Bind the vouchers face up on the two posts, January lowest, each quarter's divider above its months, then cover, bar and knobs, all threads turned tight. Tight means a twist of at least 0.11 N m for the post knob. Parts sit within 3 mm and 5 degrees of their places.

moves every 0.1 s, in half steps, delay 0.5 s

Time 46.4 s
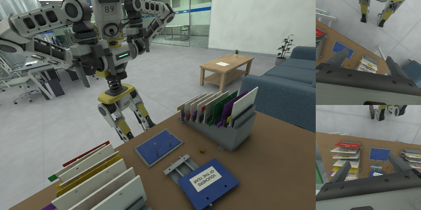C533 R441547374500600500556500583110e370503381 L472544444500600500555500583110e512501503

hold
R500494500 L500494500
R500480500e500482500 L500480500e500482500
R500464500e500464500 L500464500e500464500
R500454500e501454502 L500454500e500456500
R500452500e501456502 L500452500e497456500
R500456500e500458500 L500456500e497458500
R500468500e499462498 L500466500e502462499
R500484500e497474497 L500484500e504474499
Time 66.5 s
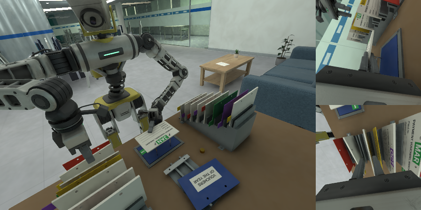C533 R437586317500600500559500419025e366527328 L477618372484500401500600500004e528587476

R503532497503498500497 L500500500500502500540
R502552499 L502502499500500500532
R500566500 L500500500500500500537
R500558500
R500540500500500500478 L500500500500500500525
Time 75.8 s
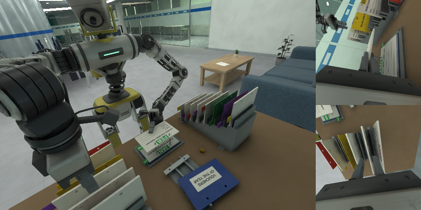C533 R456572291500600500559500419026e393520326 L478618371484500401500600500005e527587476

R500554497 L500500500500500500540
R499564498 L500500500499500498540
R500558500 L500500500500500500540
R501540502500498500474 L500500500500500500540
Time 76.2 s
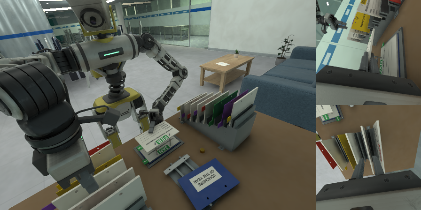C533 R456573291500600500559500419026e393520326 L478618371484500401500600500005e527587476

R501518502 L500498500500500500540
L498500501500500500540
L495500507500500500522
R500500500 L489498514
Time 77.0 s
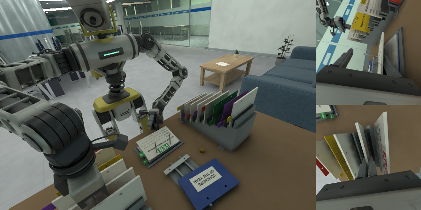C533 R456588291500600500560500420004e393527325 L477618371484500401500600500097e527587477

R500444500 L477466516485506491500
R501422502 L487456500479506486494
R511408514504502502500 L491452492476508486500e515492480
R521406529508504504500 L491452492477510488493
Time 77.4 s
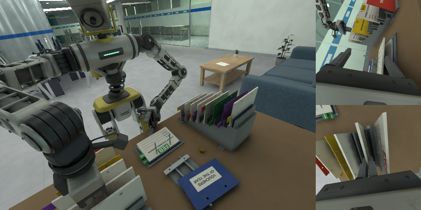C533 R456586291500600500560500420004e393526325 L472616378483498401501600498094e526587481

R537420552515504509500 L492450491477508488500
R547440577523506512500 L492452493477508485493
R547460596528508516500 L492452493477508485500
R539476602531510516500e555490517 L492454493476508486493
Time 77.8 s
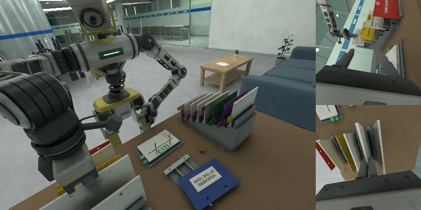C533 R457571292499600501559501419004e394519326 L469608380477486404510598484080e528586480

R529490605532510518500e542488517 L491452492476508486500
R523496605532510518500e531494513 L491452492479508486493
R519502606534510516500e523498510 L489452493479508486500
R515508604534510516500e519506505 L492454493477508488489
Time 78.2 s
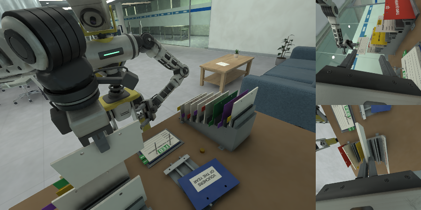C533 R466556307491598517555519418004e407514330 L467597378469473409518592466066e530584476

R514508602534510516500 L494450489477508488500
R514508602534510516500 L497450484480508488488
R509514593527508514500 L502456477488506492500
R505520579522506511500 L507462474495502497495
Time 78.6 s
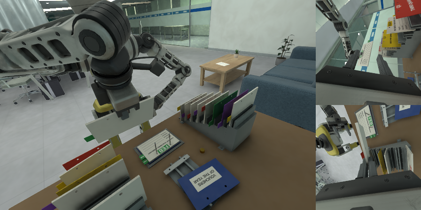C533 R471555331481589541544545423004e414512333 L465586376460461417525583450052e533582472

R499522555513504507500 L506472479
R495520532 L506484485
R496512514 L504492492
R498504504
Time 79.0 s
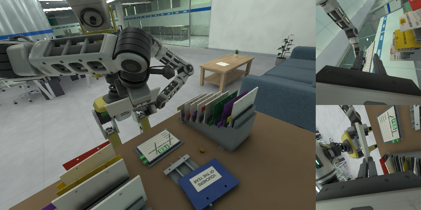C533 R474558353474574562532567433004e417517333 L464576373452454425529572437029e536579466

hold
R500500500502500499500 L500502500500500500476
hold
hold
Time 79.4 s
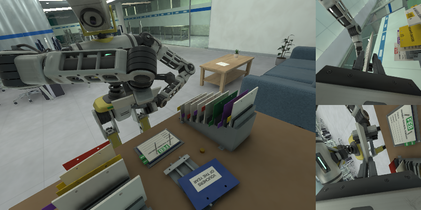C533 R474561361473570567529572437004e416520332 L465572369452454426529572437024e536579464

hold
R500500500500500500526
hold
hold
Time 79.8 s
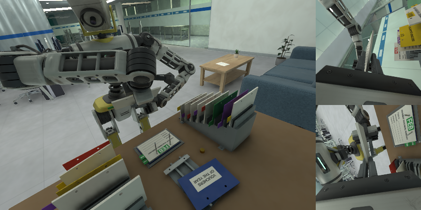C533 R473562361474569567529572437004e416520332 L465572369452454426529572437004e536579464

hold
L500500503
L498508510501498502500
L495520517505498503500
L493536526513496507500
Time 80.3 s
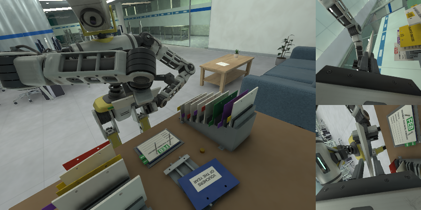C533 R473562361474569567529572437030e416520332 L465572369452454425528572437004e536579464

R500502500 L494548531519494510500
R503512503497500497500 L500552526524492514500e488512533
R505526506495502491497 L507550515527490517500
R507544512493504485500e485508491 L512548508528490519500
R511560520490504482500e480512491 L513548507529490517500
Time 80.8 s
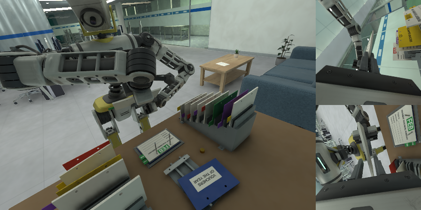C533 R473562361474569567529572437030e416520332 L465575372454455423528575440004e535580468

R515578524488506476500e476518489 L515548506529488517500
R517590525486508470495 L515548506529488517500
R517592525485508469500 L513550507529490517500
R519590526486506470500 L513550507529490517500
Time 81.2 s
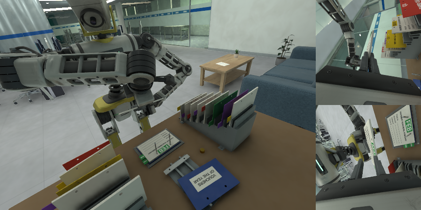C533 R474566362478572566532569435027e414521331 L465586377464466413522588457004e532583475

R517580525487506474500 L517552502525490515500
R514566520490506478500 L516552497521492514500
R509548514492504484500 L513544494513496510500
R506532508494502489497 L511530491507498505500
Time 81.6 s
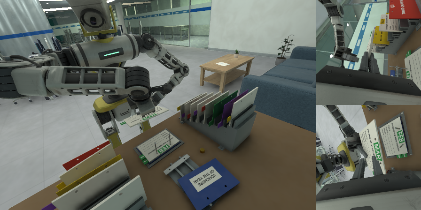C533 R477584368495581559541555427022e409527328 L469597378475483405512597480004e529584481

R504516505498502494500 L506516495
R501504502
L500500500
hold
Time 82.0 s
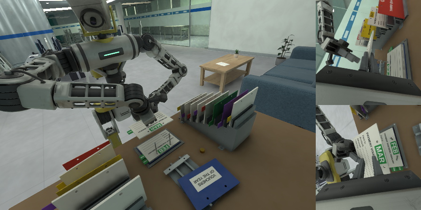C533 R481600373513585551546541421022e407533327 L472608378483498402501600498004e527586483

hold
hold
hold
L510500487
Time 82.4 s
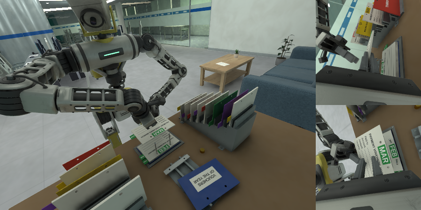C533 R481603373516585550547538420019e406534327 L473612377483500401500600500004e527586482

L518504475500498500500
L518508475
L513512481
L507516489
L502520496
L500520500e500502490
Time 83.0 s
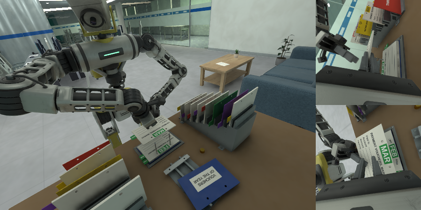C533 R481603373516585550547538420019e406534327 L475612375484500401500600500004e527586481

L500520500
L500512500
hold
hold
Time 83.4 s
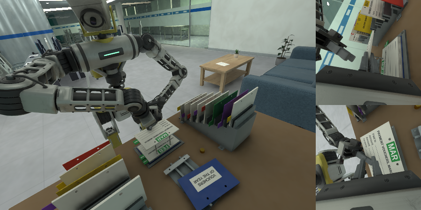C533 R481603373516585550547538420019e406534327 L477615372484499401500600499004e527587479

hold
R497498497497498497500 L500498500500500500528
R495498491496498495500 L500498500500500500540
R494496487495498494500 L500500500500500500540
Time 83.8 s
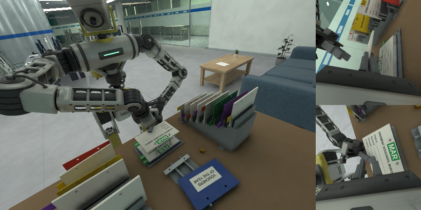C533 R481603373516585550547538420019e406534327 L477618372484500401500600500004e527588477

R492494484494496492500 L500500500499500498540
R491492479492494491500 L498500501499500498539
R487490474491494489503 L497500503500500500500
R486490470489492486500 L492500512
R484488467489490483500e463484496 L482498525
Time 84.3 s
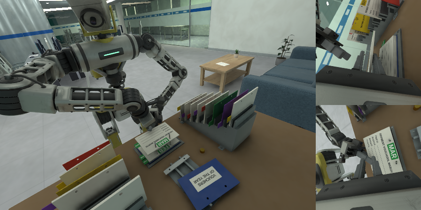C533 R481603372518586548549535420019e404533327 L477618372484500401500600500049e527588477

R484486464488490482500e455486495 L471494544504502502500
R482486465486492483500 L470490555507504505500
R484488467487492484500 L494482543515508509500
R485488466487490484500 L520474525524514514497
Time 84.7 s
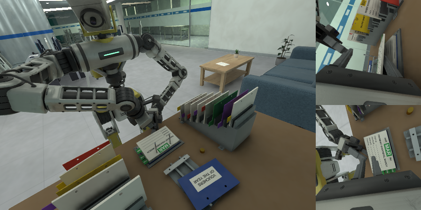C533 R478601367523587544555526420022e398531326 L476618372484500401500600500088e526588478

R484486464486490483500 L533466515528518519500
R481486464486490483503 L531466513531520519494
R482486465488492482500 L531466513529518517500
R485486466488492482500 L534464513528518519491
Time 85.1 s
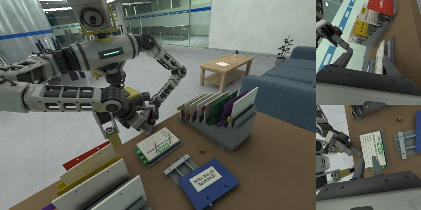C533 R474598360531587537563510423022e389529325 L471616382482504402498600504087e528584485

R484486467487490484500 L536466512528518519500
R484486464487490484500 L536464512529518517491
R484486464489490483500 L536464512529518517500
R482486465488490482500 L537462511529516517491
